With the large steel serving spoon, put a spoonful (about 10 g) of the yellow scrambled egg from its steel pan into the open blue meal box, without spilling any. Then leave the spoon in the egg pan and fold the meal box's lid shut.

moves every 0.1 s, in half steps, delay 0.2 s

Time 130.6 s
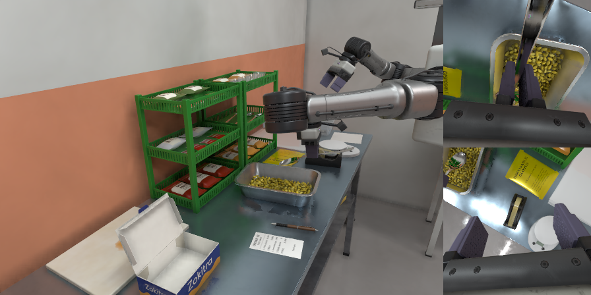C521 R610557561442582495490499599094e700555601 L578604494514599497458503409010e538543425

L474510471485500469500
L476510480490500475500
L483506487494500484500
L491504494496500493500
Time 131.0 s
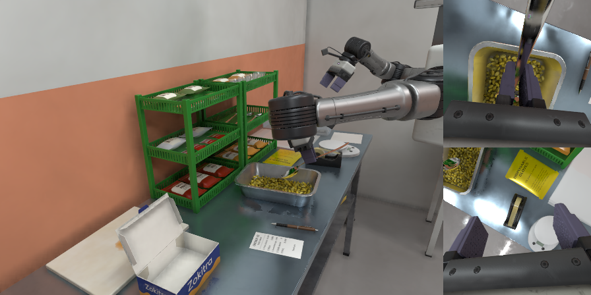C521 R610557561442582495490498599094e700555601 L574605486538592486460503409010e541544415

hold
hold
hold
L493512502
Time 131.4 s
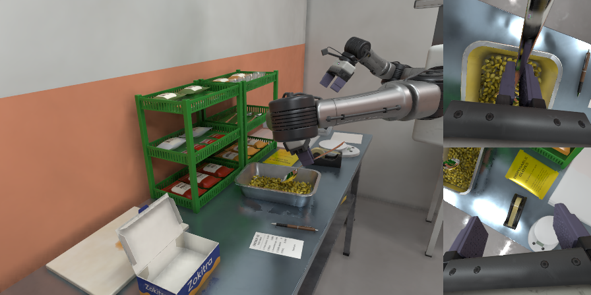C521 R610557561442582495490498599094e700555601 L572606485543589484460503409010e541545414

L486524505
L479532509
L474534514498498500500
L467532516499500498500
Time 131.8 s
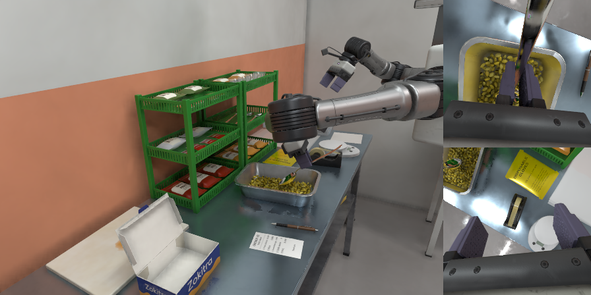C521 R610557561442582495490498599094e700555601 L570611486543589484460503408010e540546416

L465526516
L461520517
L458514518501498504500
L458510520502500507500
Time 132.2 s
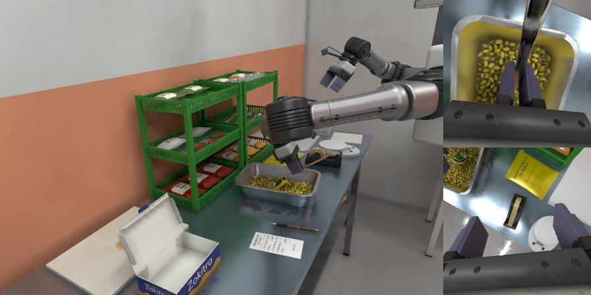C521 R610557561442582496490498599094e700555601 L563616489544588483460503408010e540548420

L457510522502500507500
L455510522503500505500
L456508520504500507500e496492516
L463500515502500507500e497490512
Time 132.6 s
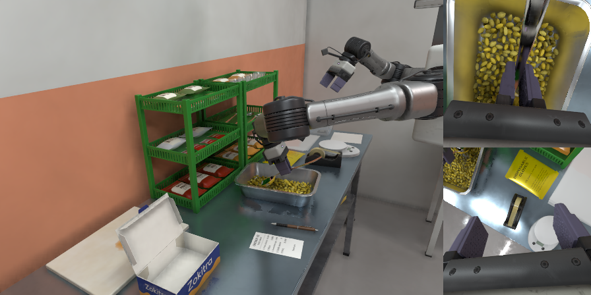C521 R610557561442582496490498599094e700555601 L554618494540590485460502408010e539549424

L470490513501500504500
L484478506500500500500
L497464503499500496500
L504456499496500491500
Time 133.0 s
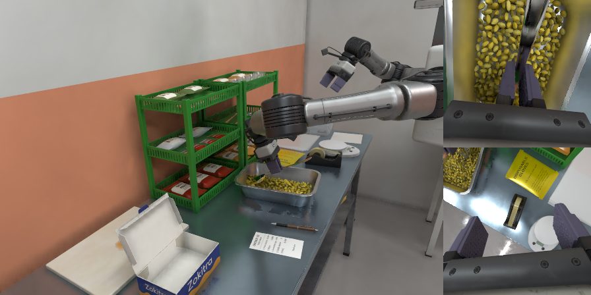C521 R610557561442582495490498599094e699555601 L547618497537592486460502408010e538548427

L512458495496498491500
L527480492499494504500
L544504490504490517500
L554516489508488527500
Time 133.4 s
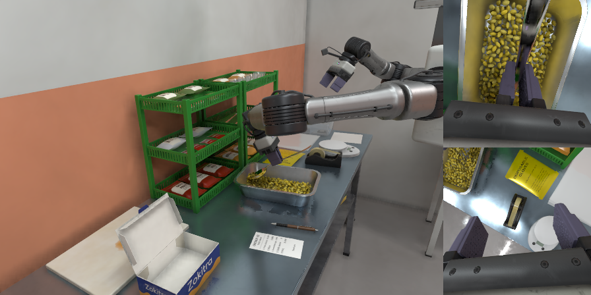C521 R609557562442582495490498599094e699555601 L549609496540590485462502408010e538545425

L557520488511486530500
L557520488511484530500
L557522488511484530500
L555520487509486529500
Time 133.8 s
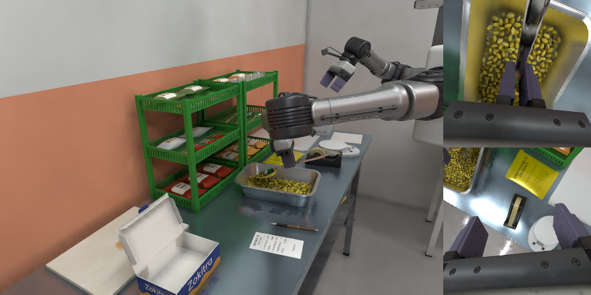C521 R610557561442582495490498599094e700555601 L560613494523597494470501405010e539546420

L552518488509488529500
L539514491507490522500
L526508494505492514500
L511504499502496507500e498500508
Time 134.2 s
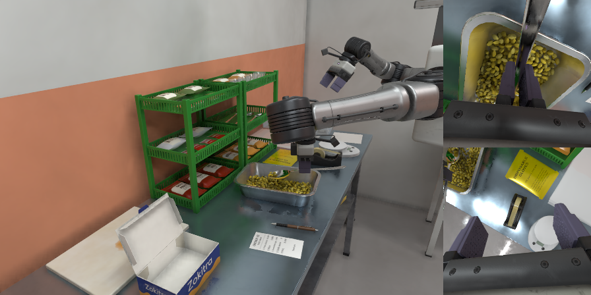C521 R610557561442582495490498599094e699555601 L572617491502600502479503402010e540547418

Le498492508
hold
L500498500
hold
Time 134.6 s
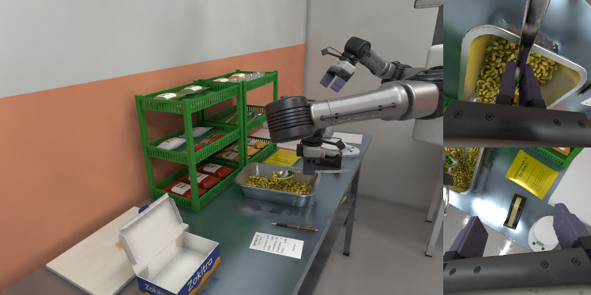C521 R610557561442582495490498599094e700555601 L574618491497600504482503402010e540548420

hold
hold
hold
L500496502498502493500
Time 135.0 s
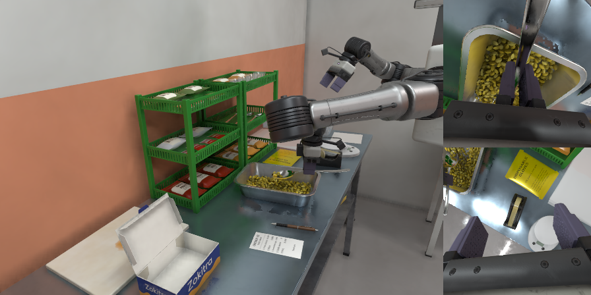C521 R610557561442582495490498599094e700555601 L574618491497600504482503402010e539547420

L499490504496506484500
L498482508494512476500
L498478510491514471500
L499478510489514468500
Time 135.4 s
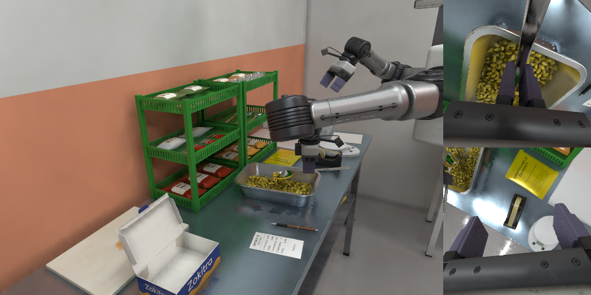C521 R610557561442582495490498599094e700555601 L574617491506600501479502402010e540547419

L499478510489514468500
L498476510489514468500
L498478510489514468500
L491488510491512469500
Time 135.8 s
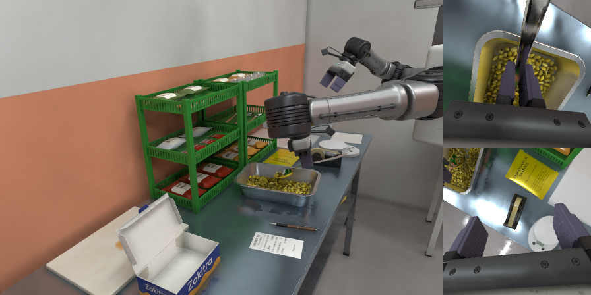C521 R610557561442582495490498599094e700555601 L574612494529595492469501405010e539545421

L484500513490510473500
L476516514492506482500
L467528516496502491500
L461530515
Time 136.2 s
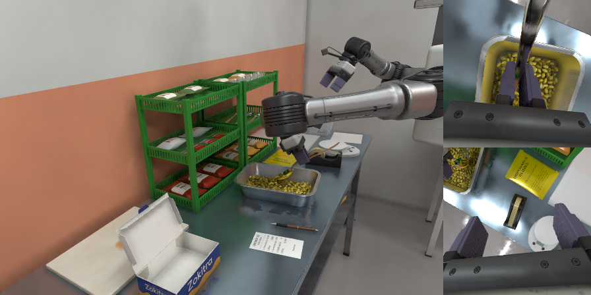C521 R610557561442582495490498599094e700555601 L571610496548586482461502408010e538546426

L461528517501500502500
L458522518502500507500
L456518520504500509500
L456516520505500512500
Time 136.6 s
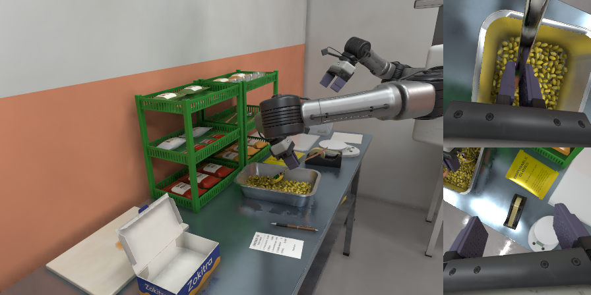C521 R610557561442582495490498599094e700555601 L562617500548586482461502408010e537549432

L456512520505500512500
L465500516504500509500e499494514
L477486511502500507500e499486506
L493472504
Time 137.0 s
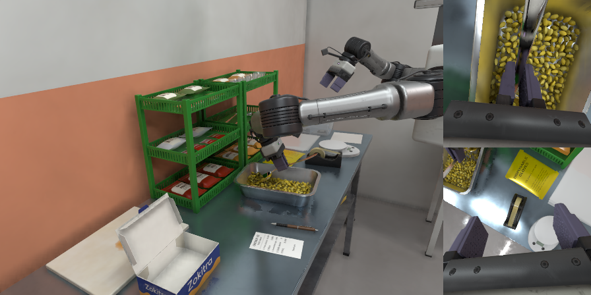C521 R610557561442582495490498599094e700555601 L554619504542589484461502408010e537550434

L509464496500500500500
L521466489501496502500
L529480485502494509500
L538500479506490518500
